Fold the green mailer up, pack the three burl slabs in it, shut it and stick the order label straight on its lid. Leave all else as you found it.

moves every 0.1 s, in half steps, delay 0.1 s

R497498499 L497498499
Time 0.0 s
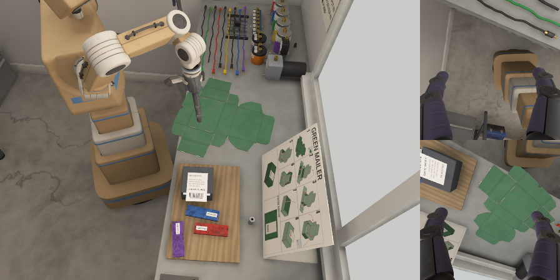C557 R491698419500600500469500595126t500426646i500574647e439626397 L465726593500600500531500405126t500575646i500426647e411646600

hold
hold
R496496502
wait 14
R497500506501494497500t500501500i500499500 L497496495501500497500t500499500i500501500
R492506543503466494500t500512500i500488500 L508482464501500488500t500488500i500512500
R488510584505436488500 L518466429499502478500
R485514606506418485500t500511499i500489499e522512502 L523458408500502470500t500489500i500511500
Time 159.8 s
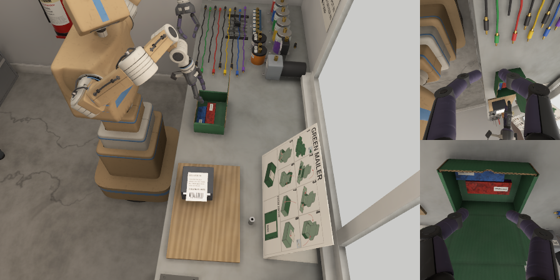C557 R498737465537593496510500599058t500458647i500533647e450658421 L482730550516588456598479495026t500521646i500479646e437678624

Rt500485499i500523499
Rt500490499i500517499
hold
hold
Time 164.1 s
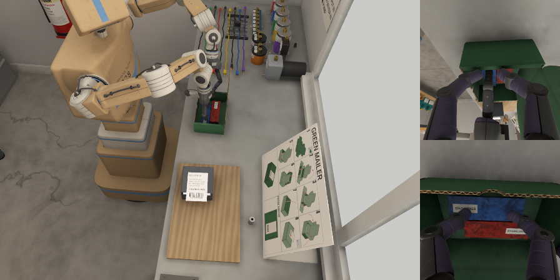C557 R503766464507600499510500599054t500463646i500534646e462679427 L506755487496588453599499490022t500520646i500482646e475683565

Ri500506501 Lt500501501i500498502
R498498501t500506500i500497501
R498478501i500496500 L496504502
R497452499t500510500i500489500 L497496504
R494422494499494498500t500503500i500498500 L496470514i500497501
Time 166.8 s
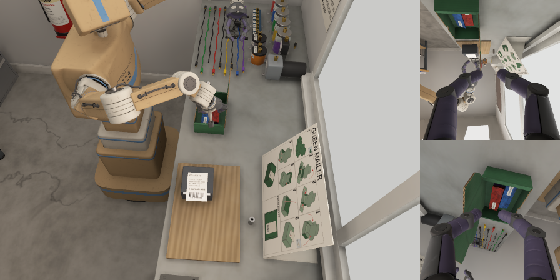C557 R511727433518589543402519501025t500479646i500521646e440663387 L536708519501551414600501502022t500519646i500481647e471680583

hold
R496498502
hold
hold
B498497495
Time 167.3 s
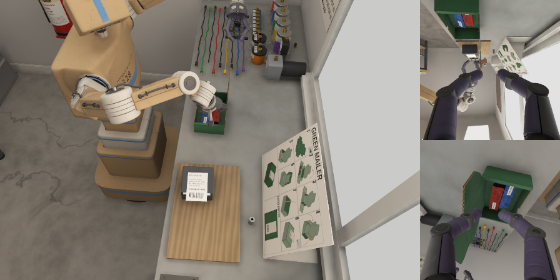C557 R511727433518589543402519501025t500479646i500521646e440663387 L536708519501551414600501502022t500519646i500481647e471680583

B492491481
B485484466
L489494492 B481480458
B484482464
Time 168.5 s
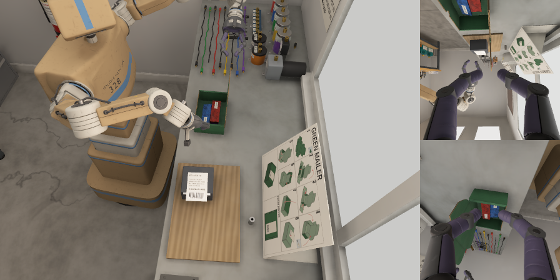C557 R494727412523589540403520513025t500479646i500521646e419663375 L529708495491550414599501490022t500519646i500481647e472680567

L495508487t500501500i500501499
L493516470t500497499i500506498
L492520459t500501501i500501500
L493520461t500497500i500505499
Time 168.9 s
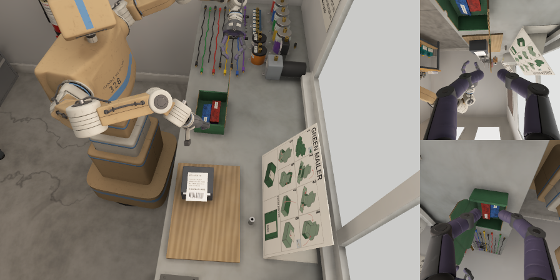C557 R494727413523589540403519513025t500479646i500521646e419663375 L529711491491550414599501490018t500519645i500484646e473681566

L491520462499500498500t500500501i500498501
L492520464
L493522463i500497501
L494520464t500495500i500504500
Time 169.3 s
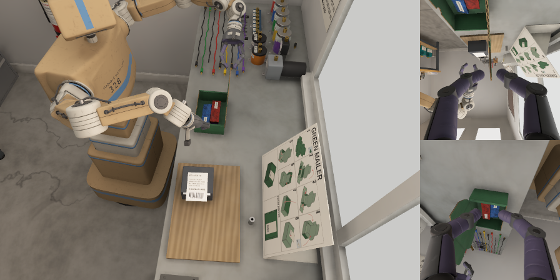C557 R494727413523589540403519513025t500479646i500521646e419663375 L528715483491550414599500490018t500518646i500483646e474684563

L494512476
Lt500494500i500505500
Lt500495500i500505500
Lt500495500i500505500
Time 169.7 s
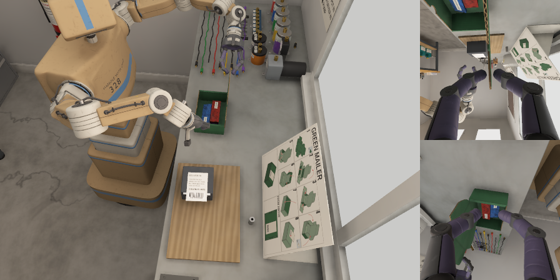C557 R494727412523589540403519513025t500479646i500521646e419663375 L528718479491550414599500490009t500513646i500488646e475686561

Lt500495500i500505500
Lt500495500i500505500
Lt500499500i500502500
Lt500495497i500507496
Lt500491495i500514493
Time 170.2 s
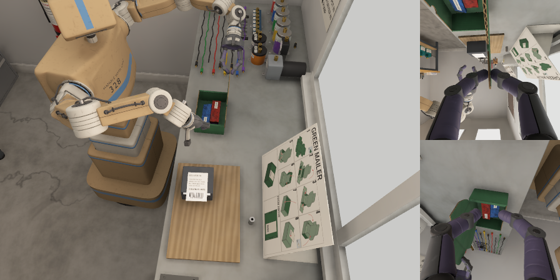C557 R494727413523589540403519513025t500479646i500521646e419663375 L528718479491550414599500490000t500508647i500491647e475686561

L494498501500500496500t500487493i500519490
L487500500498502471500
L479502502495500444500
L472502506492500430500
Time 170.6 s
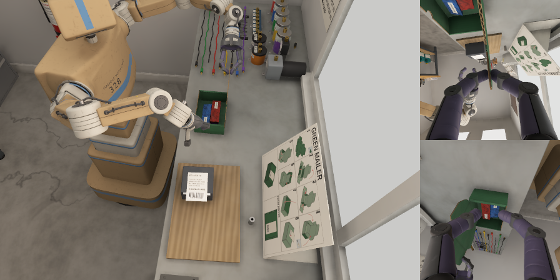C557 R494727412523589540403519513025t500479646i500521646e419663375 L527718479497550413599487489000t500507645i500493646e475687565

L472506506492500427500
L471510505492500427500
L466514505492500427500
L462520505493500429500
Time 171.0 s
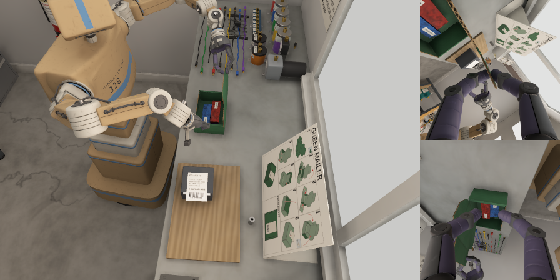C557 R494727413523589540403519513025t500479646i500521646e419664375 L521718479521540411579439492000t500508646i500493645e471694585

L462526505492500427500
L464534506492500427500i500516492e481558537
L468542504493500429500
L472548504495500428500t500484493i500514493
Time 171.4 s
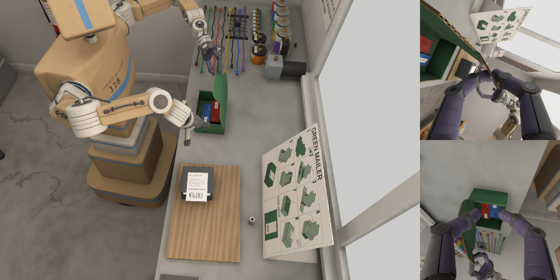C557 R494727413523589540403519513025t500479646i500521646e419664375 L513723480537515408532405497000t500511647i500496645e466707597

L480550504495498428500
L486552503494498426500i500511495
L492550502493498424500
L501548502493500424500e502574465
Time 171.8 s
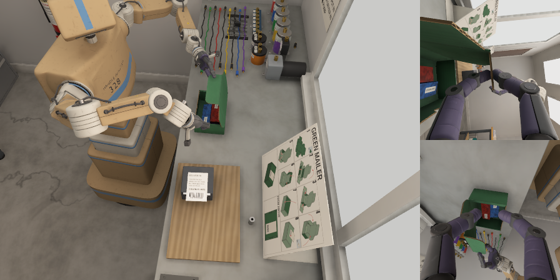C557 R494727413523589540403519513025t500479646i500521646e419664375 L510730481539491409482402502000t500510646i500495645e464723596

L505542502494500435500t500488495i500510496e504560461
L504518500499500485500t500496498i500504498e503516485
L501490502506498540500t500501500i500499500
L503468501508500570500t500503500i500497500
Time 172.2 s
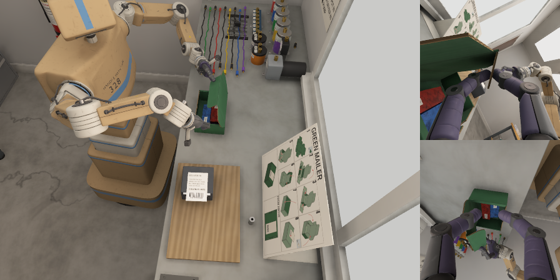C557 R495727413523589540403519513025t500479646i500521646e419664375 L511734481537481409463407505000t500511647i500495646e464729592

L504464503508500573500t500504499i500495499
L505460509508500570500t500508499i500488501
L502462520509500563500t500503498i500492501
L492472541508498548500t500507498i500489501
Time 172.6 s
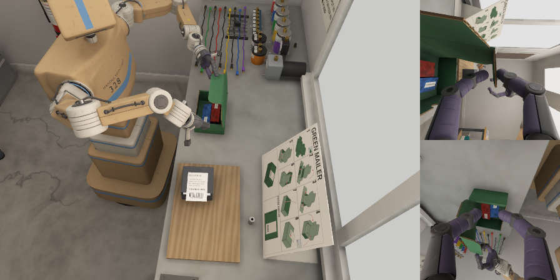C557 R494727413523589540403519513025t500479646i500521646e419664375 L512727482540506409512401499015t500519647i500488646e464716597

L485484556509494534500t500505499
L493490554516488542500t500503500e478442528
R501498502 L507492542523484556500t500499501
R521500509 L518492533528480564500
